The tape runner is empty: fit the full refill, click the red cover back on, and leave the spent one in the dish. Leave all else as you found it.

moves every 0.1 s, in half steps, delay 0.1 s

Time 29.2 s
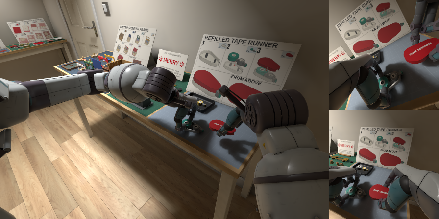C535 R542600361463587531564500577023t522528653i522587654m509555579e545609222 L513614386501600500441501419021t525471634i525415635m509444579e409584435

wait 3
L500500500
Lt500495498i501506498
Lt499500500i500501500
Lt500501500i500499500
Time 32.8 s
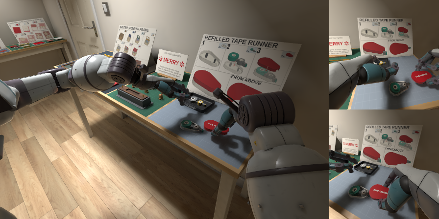C535 R539604366461587529560500580023t522528653i522587654m509555579e545611226 L503599394541586468440499420043t591397607i532331627m506335646e363581438

Lt490487490i502499500m500493494
Lt497507506i493526521m499523514
Lt494526515i488567536m499582519
Lt481543516i491598526m501617480
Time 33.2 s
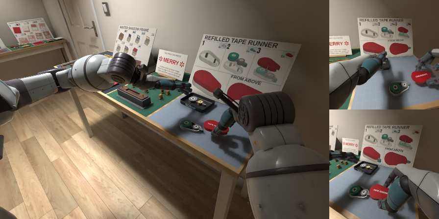C535 R539604366461587529560500580023t522528653i522587654m509555579e545611226 L502599394541586468440499420020t575378597i532342638m506334644e363581438

Lt466553504i497585507m503594448
Lt465545497i501548496m502542449
Lt476526492m501508476
Lt489512496i500504499m501503492
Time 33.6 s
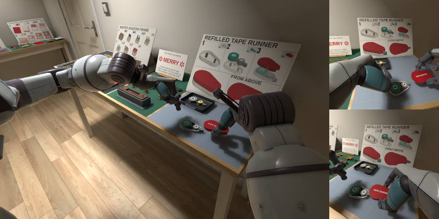C535 R539604366461587529560500580023t522528653i522587654m509555579e545611226 L502599394541586469440499420000t536441605i525436655m508445599e363581438

Lt496503496i501505499m500500494
R495500503 Lt498502498i501505499
R486502511 Lt498502498i500502499
R470502523 Li500502499
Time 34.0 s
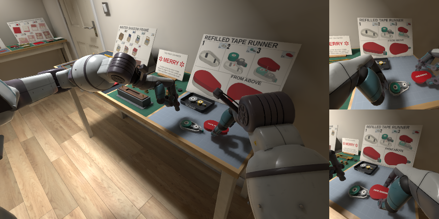C535 R537604367461587529560500580023t522528653i522587654m509555579e545611227 L503599394541586469440499420000t531445601i526440654m508445593e363581438

R452504536 Lt498500499
R439504544 Lt499500499i500502500
R431506550
R436506546e488518561 Li500501500
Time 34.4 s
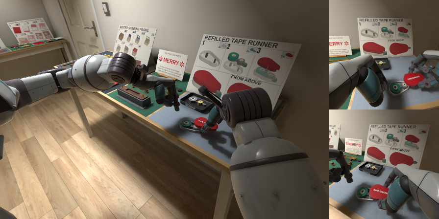C535 R525605376461587529560500580023t522528653i522587654m509555579e544614237 L503599394541586469440499420000t530445600i526441653m508445593e363581438

R449506537e487516550 Li500499500
R468510524e491512531 Li500499500
R486516511e493510508
R498518501e492510498 Li500499500
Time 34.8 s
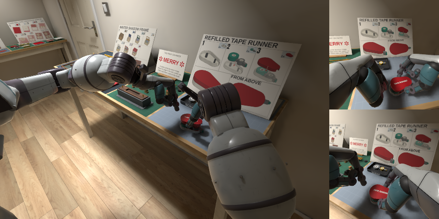C535 R518607381461587529560500580023t522528653i522587654m509555579e542617244 L502599394541586468440499420000t530446600i526441653m508445593e363581438

hold
hold
hold
hold
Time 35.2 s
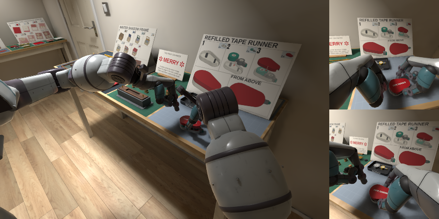C535 R518608381461587529560500580023t522528653i522587654m509555579e541618244 L502599394541586468440499420000t530446600i526441653m508445593e363581438

R500504500 L511504491
R500508500 L524506482501500498500
R502510501 L540510472e554520499
R502510501 L545514467
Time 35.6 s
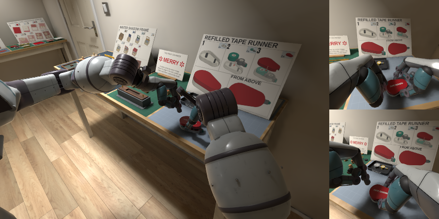C535 R518610381461587529560500580023t522528653i522587654m509555579e541618243 L509600389541586469440500420000t530446600i526441653m508445593e369584438

R502510501 L540518472
R500508500 L527524479
L517524486
L511524491
